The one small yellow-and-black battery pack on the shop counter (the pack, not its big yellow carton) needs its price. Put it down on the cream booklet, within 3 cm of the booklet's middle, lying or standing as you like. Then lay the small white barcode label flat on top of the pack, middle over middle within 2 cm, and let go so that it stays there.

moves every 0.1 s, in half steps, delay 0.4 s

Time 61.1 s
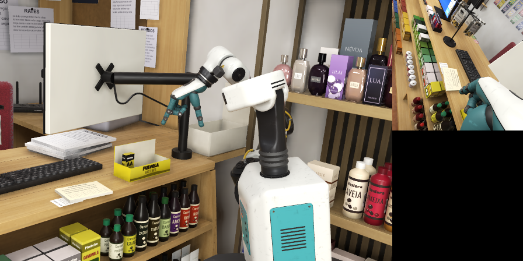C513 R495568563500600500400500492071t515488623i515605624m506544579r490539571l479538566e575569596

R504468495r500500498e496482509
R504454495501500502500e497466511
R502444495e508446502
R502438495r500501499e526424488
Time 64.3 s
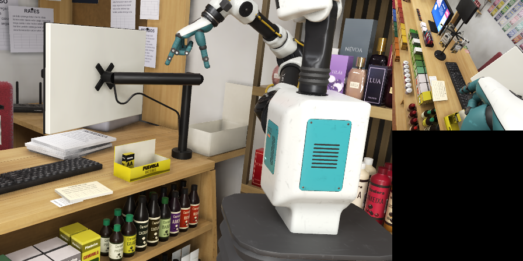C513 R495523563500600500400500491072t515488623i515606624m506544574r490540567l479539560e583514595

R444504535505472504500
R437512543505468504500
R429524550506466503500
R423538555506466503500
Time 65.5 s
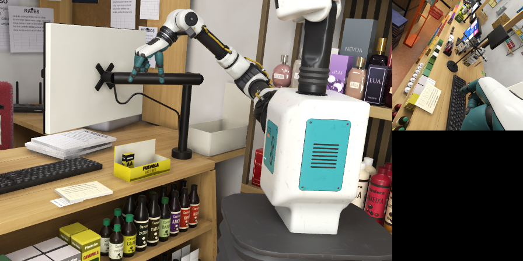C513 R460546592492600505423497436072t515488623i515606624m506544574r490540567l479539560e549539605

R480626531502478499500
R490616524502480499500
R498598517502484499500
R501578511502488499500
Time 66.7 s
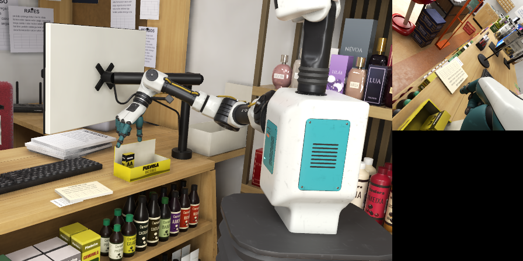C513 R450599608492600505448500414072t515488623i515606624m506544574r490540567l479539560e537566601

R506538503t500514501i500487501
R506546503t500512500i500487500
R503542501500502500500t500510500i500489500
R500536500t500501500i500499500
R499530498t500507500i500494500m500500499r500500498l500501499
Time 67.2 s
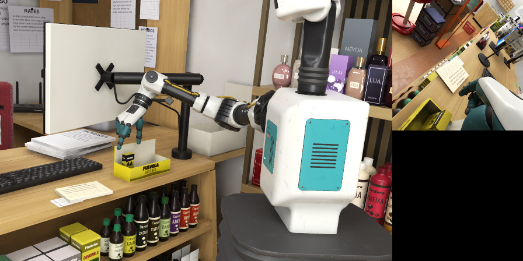C513 R450603608492600505448500415055t515499625i515594626m506544574r490540567l479539560e538566601

R501516497t500503500i500496500m501500500r500500499
Rm500500501
R504498498i500498500m500500501l500500501
Rt500506500i500493500m500500498r500500499l500500499
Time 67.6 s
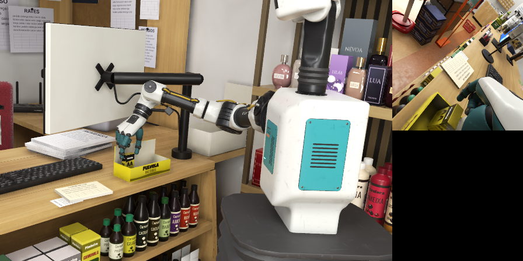C513 R450612609493600504447500415043t515507625i515586626m506544574r490540566l479539560e538569601

Rt500503500i500495500m500500499r500500501l500499501
R501496497t500503500i500495500
Rt500504500i500495500m500500501r500500501
Ri500495500
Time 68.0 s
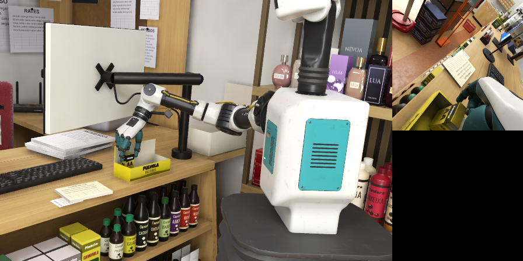C513 R450613609493600505447500415037t515510625i515581626m506544575r490540566l479539559e538570601

Rt500504500i500495500
Rt500505500i500495500
Rt500501500i500498500
Rt500506499i500494499m500500499r500500499l500501499
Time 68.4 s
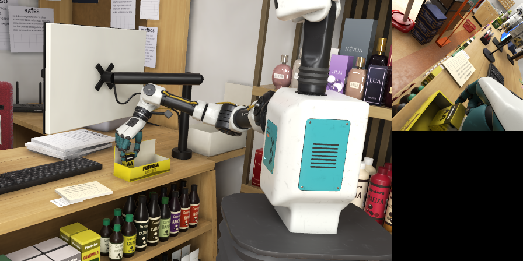C513 R450613609493600505447500415027t515516625i515573626m506544574r490540566l478539560e538570600

Rt501512498i501488497m500500497r500500497l501500497
Rt501515497i502485496l501501497
Rm500500497r500500497
Rt501516497i502485496m500500497r500500497l501500497
Rm500500497r500500497l500500498
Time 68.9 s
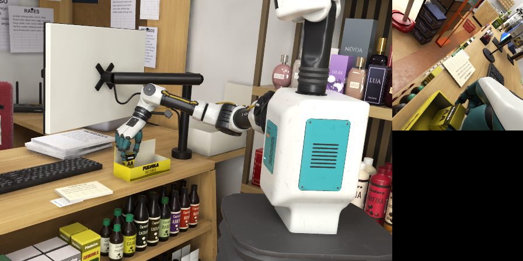C513 R450613609493600505447500415025t515518625i515571626m506544573r490540566l478539559e538570600

Rm500500497r500500497l500500498
Rm500500497r500500497l500500498
hold
Rm500500497r500501498l500501498
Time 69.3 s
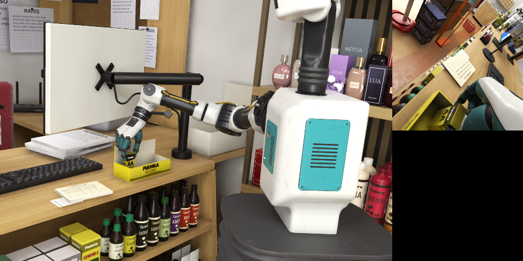C513 R450613609493600505447500415024t515518624i516570625m506544569r490540562l479539556e538570600

R504492495
hold
Rm500501498r500501499l500501499
hold
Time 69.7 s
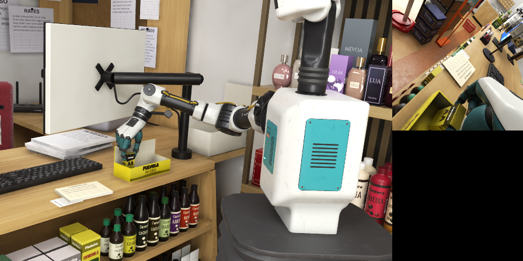C513 R450613609493600505447500415024t515518624i516570625m506544566r490540559l479540553e538570600

hold
R504466498r499501499
R503436496
R498414488500502500500
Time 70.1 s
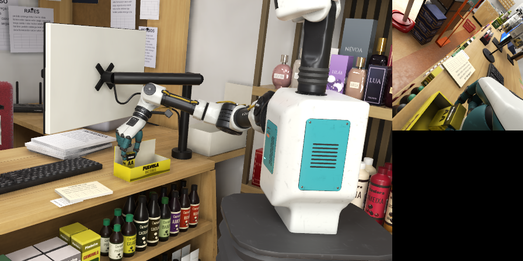C513 R450612609493600505447500415024t515518624i516570625m506545563r490541557l478541552e538569601

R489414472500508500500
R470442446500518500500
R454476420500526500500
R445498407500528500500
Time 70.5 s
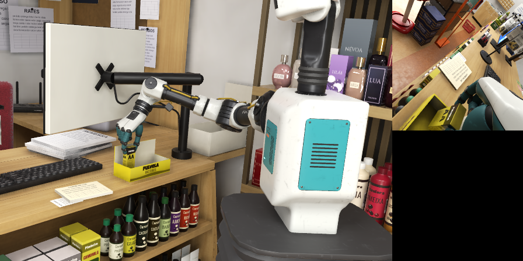C513 R450602608493600504447500415024t515518624i516570625m506545562r490542556l478541551e538566602

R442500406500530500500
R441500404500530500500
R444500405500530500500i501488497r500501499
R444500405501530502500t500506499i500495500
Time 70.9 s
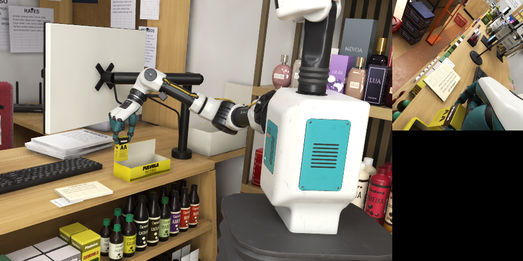C513 R442596595494600506434500425024t515518624i516570625m506545562r490542556l478541551e533572598

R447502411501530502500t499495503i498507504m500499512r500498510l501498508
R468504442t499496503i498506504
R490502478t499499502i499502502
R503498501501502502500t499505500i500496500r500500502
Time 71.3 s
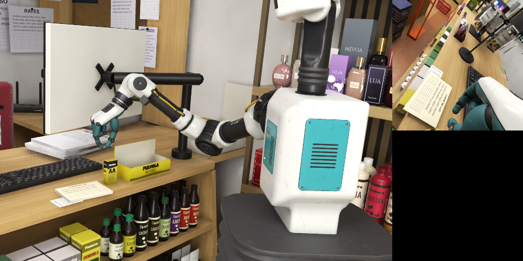C513 R430596576495600507420500440001t516534622i517555622m507545562r490543556l478541551e518588583

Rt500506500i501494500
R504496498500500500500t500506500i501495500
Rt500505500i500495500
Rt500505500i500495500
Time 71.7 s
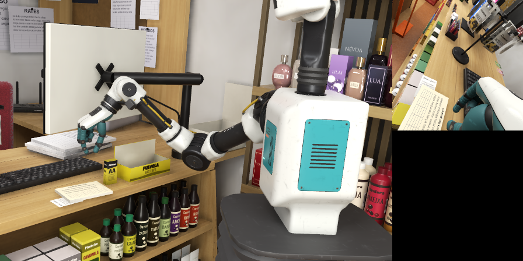C513 R425597569495600507415500447004t515532624i516559625m507544574r490540566l479539559e512593575

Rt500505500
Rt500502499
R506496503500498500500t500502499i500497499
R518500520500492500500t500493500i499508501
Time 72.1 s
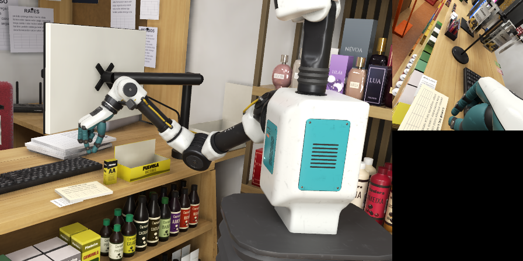C513 R425597569496600507415500447000t515539624i516553626m507544574r490540566l479539559e512593575

R529502537500486500500t500479500i498527502
R537504546500484500500t500473500i498528501
R537504546501484502500i499525498
R534506545501484502500i500513497
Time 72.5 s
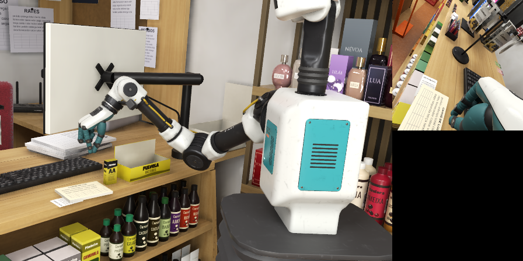C513 R426598570496600507416500445000t515538625i517551625m507544574r490540566l479539559e514592577

R531506540500484500500i500507498
R528508535500486500500
R524510528500488500500
R520510523500490500500
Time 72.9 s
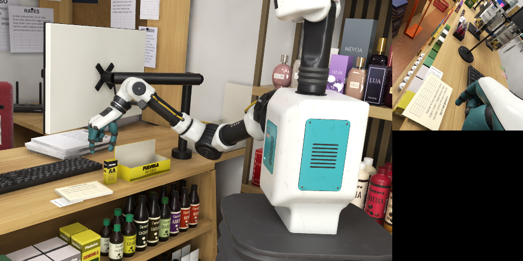C513 R433599580494600507423500436036t515512625i515581626m507544574r490540566l479539559e524585589

R515510519500494500500
R510506510500496500500
hold
hold
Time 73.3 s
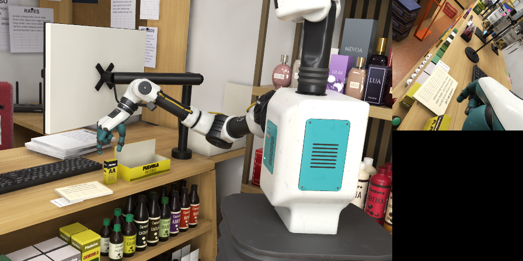C513 R438602587494600506429500429038t515510625i515583625m507544574r490540566l479539559e531579595

R499512498500502500500
R497530499
R497538499499502498500
R498536501
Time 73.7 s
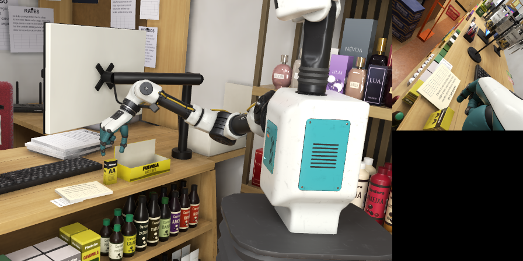C513 R439603588493600506430500428038t515510625i515583625m507544574r490540566l479539559e533577597

R500530500
R501526497
R501514497
R502504499
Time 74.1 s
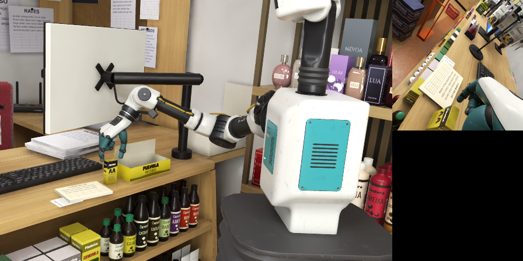C513 R438610589494600506430500429038t515510625i515583625m507544574r490540566l479539559e533581595

hold
Rt500506500i500495500
hold
Rt500505500i500495500
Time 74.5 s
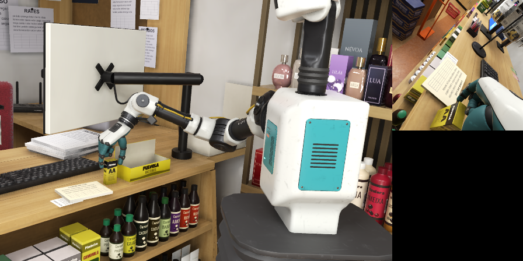C513 R438614589494600506430500429038t515510625i515583625m507544574r490540566l479539559e533583594

Rt500504500i500495500
Rt500503500i500495500
Rt500504500i500495500
Rt500504500i500495500
Rt500505500i500501500
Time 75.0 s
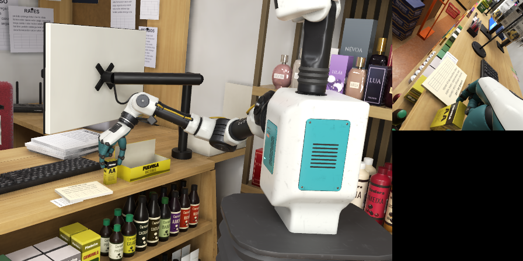C513 R438614589494600506430500429029t515516625i515578625m507544574r490540566l479539559e533582594

Rt501504499i501496499
Rt501508498i501490498m500500497r500500498l500500498
Rt501512497i502484497r500500497
Rt501513497m500500497r500500497l501500497
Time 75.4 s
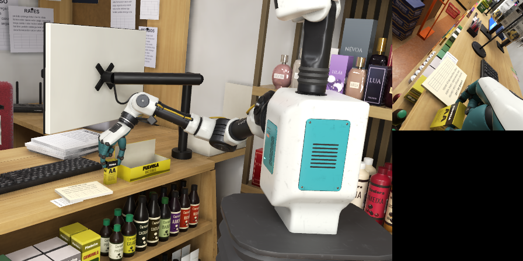C513 R438614589494600506430500429024t515520625i515574625m507544574r490540566l479539559e533582594

Rt501514497m500500497r500500497
Rm500500497r500500497l501501498
Rm500500497r500500497l500500498
hold
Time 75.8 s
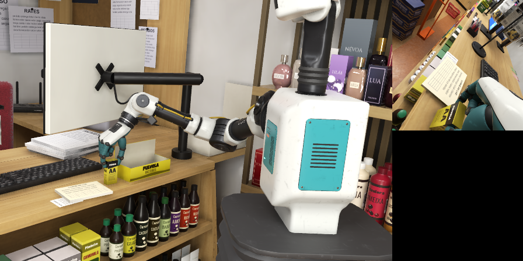C513 R438614589494600506430500429022t515520624i515572625m507544571r490540563l479539557e533582594

Rm500500497r500501497l500500498
hold
R501482497m500500497r500501498l500501498
R500456496
R493444483501508502500m500501498r500501498l500501498
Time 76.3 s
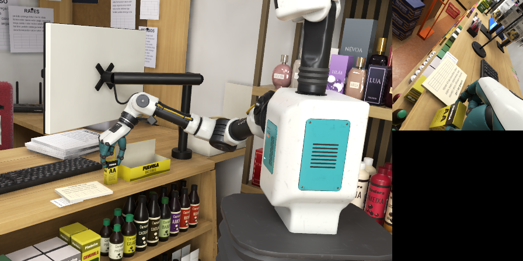C513 R438614589494600506430500429022t515521624i516573625m507544567r490540559l479540554e533582594

R479454461501520502500
R465474439500530500500
R455488426502536499500r500502499l500501500
R451494422502538499500
